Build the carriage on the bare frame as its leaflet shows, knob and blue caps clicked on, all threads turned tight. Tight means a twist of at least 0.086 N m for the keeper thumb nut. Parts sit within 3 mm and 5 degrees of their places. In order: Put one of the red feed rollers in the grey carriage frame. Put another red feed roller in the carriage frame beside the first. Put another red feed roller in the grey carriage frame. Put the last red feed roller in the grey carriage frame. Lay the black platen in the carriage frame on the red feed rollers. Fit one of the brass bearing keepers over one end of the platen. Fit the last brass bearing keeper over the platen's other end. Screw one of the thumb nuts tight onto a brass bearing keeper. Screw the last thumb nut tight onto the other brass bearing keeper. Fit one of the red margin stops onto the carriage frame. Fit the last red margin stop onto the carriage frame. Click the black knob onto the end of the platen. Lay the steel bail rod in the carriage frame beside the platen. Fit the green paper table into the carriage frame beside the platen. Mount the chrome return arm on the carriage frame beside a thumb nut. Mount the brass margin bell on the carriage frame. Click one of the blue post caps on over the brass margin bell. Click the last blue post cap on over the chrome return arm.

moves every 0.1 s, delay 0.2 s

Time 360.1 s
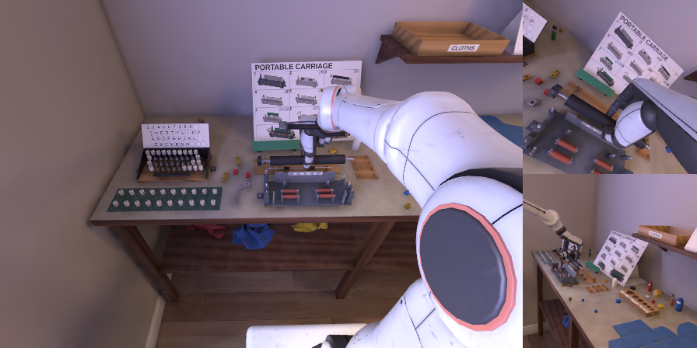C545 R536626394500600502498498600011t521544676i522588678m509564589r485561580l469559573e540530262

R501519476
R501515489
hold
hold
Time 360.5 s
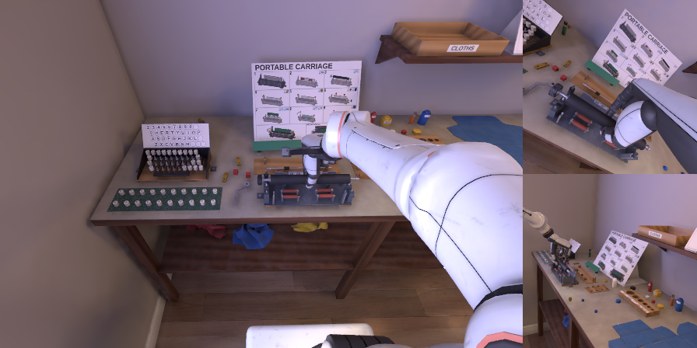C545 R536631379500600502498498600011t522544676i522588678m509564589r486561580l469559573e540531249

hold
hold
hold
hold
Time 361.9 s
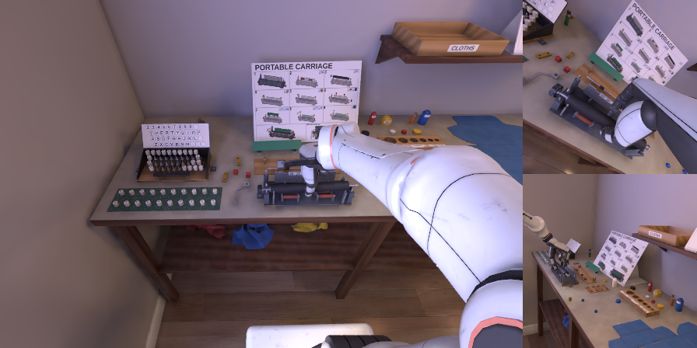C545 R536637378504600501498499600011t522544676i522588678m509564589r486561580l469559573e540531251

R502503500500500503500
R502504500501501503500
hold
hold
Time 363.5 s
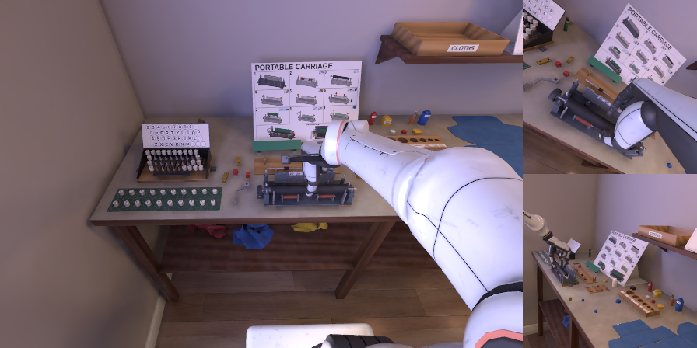C545 R536633378500600501499499600024t521535677i521598678m509563593r486559583l468559576e540531249

Rm500500503r500500503l501499505
Rm500500503r500500503
Rr500500503l500500503
Rm500500503r500500503
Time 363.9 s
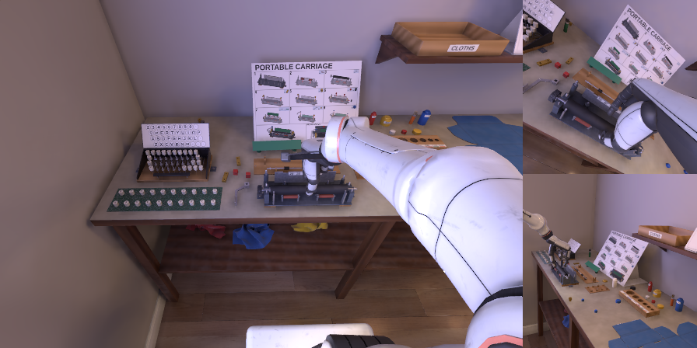C545 R536633378500600501499499600025t521535677i521599678m509562599r486558589l470556582e540531249

Rt500495501i499507501r500499502
Rt500480503i499523503m500500503r500499502
Rt500463501i500534501m499500503
Rt501459498i501539496r500500501
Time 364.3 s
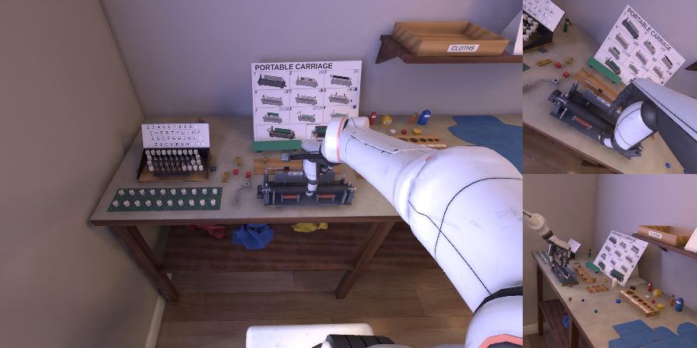C545 R536633378500600501499499600030t521532677i521603679m509562602r486557592l469556584e540531249

Rt501471496i501527495m500500502r500500501
Rt500485497
hold
hold
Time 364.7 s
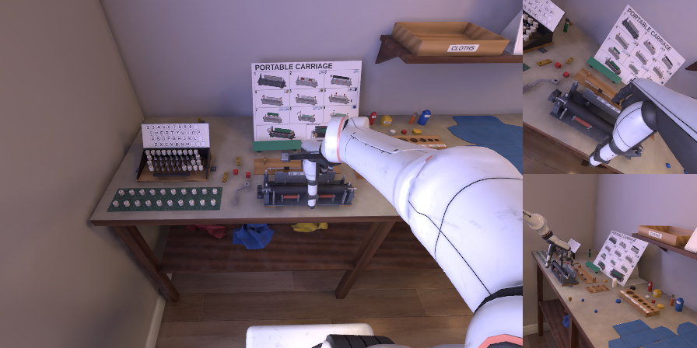C545 R536633378500600501499499600096t522488676i521647676m509562605r486557593l469556584e540531249

hold
hold
hold
hold
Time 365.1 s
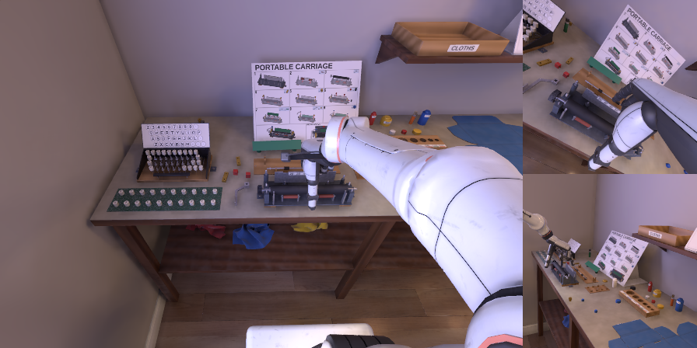C545 R536633378500600501498499600100t521484675i521649676m509562606r486557594l469556584e540531249

hold
R494500505500495500500t500506501i500492502
R488500511500489500500t500512501i500486502
R485500514500486500500t500516501i500483501
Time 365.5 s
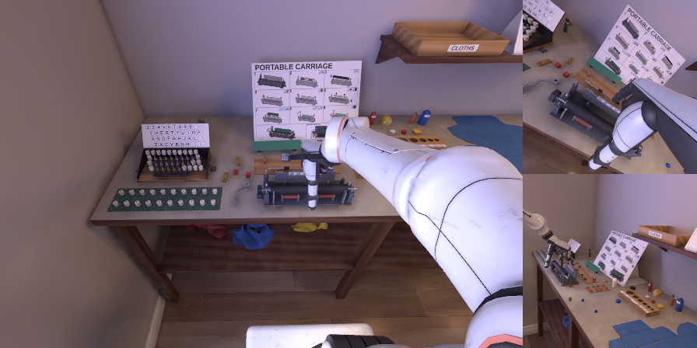C545 R536633378500600501498499600100t521485675i521649676m509562606r486557594l469556584e540531249

R484499514500486501500t500513500i500487500
R483499514500486501500t500512500i500488500
R483499515501485501500t500513500i500487500
R482499515501485501500t500514500i500487500
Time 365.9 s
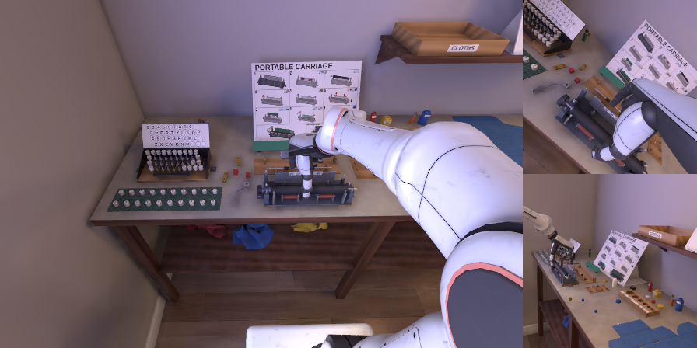C545 R529633384500600500477500597072t521503677i521629678m509562606r486557594l469556584e540530256

R482499516500485501500t500512500i500488494
R481499516500484501500t500509496i500488485
R481500516501483501500t501511491i502488480
R482500516501484501500t501510484i502489485
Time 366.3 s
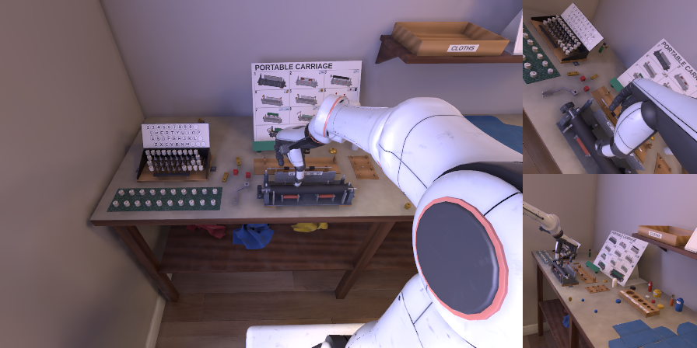C545 R521633391501600500455500590049t521516676i521610674m509562606r486557594l469556584e540530266

R482499516501484501500i502489494
R482499516500484501500t500503491i501491499
R481500516500484501500t501507493i500495500
R482500515500485501500t502512495i500498500
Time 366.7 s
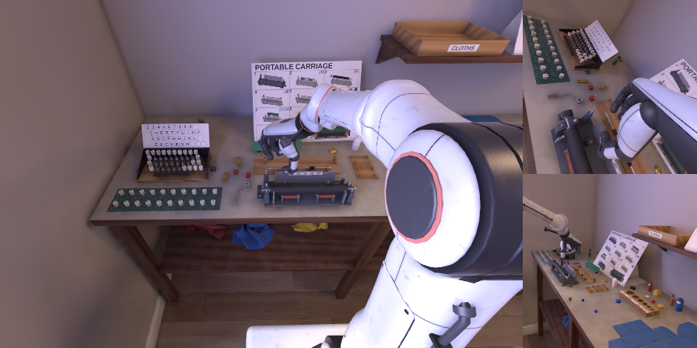C545 R513633398501600501434500576029t522529661i524595657m509562606r486557594l469556584e540532278

R482499515501484501500i500499500
R482499515501484501500t499497501i500498499
R482499516500484501500t500499498i501494498m500500497r500501498l501500498
R482499515500485501500t501503499i500499500m499500500r500501500l501500501
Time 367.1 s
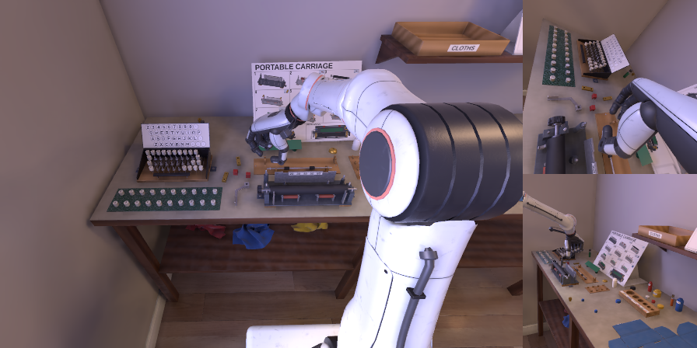C545 R503633406501600501416500555017t524539655i524592657m509562606r486557594l469556584e538537294

R482499515500485501500t501505498i500498499m499500500l501500500
R483499515500485501500t501504501i500503501m500500502r500500501l500500501
R484499514500486501500
R485499513500487501500
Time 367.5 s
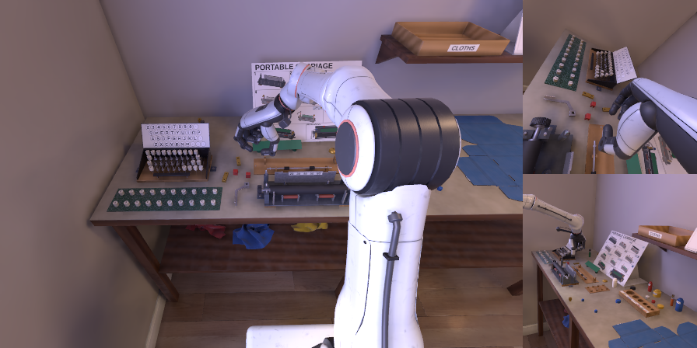C545 R495633413501600501406501533014t524541654i525590656m509562605r486558593l470556584e536543307

R485499512500487501500
R486499512500488501500
R487499511501489500500
R488500510501489500500
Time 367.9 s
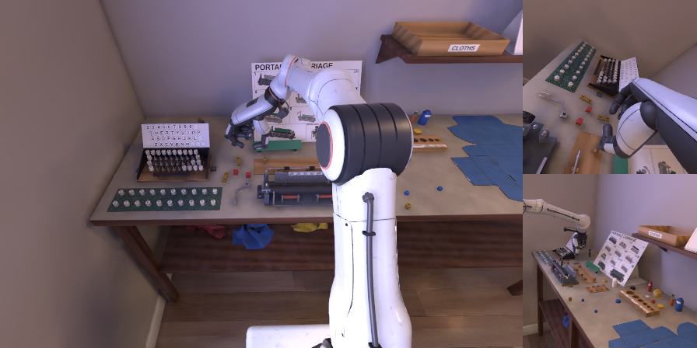C545 R489633418500600500401500516014t525542655i525592657m509562606r486557594l470556584e534549315

R489500510500489500500
R490502510500490500500
R490504508500492501500
R490507508500492501500
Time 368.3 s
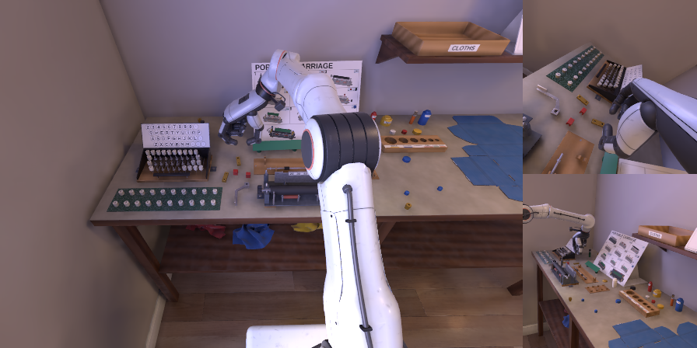C545 R484633423501600501400501499014t525542655i525592657m509562606r486557594l470556584e531559325

R491511507500492500500
R494514505500494500500
R497514503500496500500
R499514502
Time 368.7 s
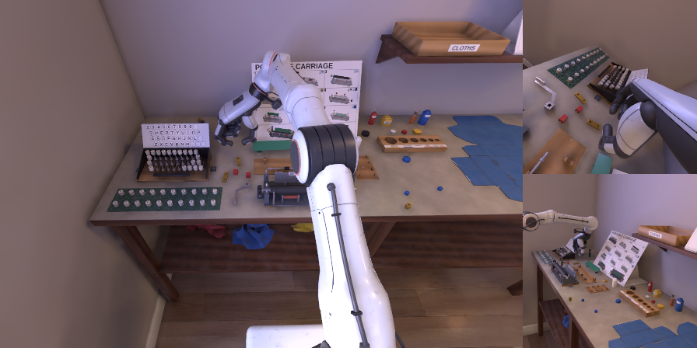C545 R479637426500600501401500486014t525542655i525592657m509562606r486557594l470556584e529569333

R499514501
R500514499
R501513499
R501508499
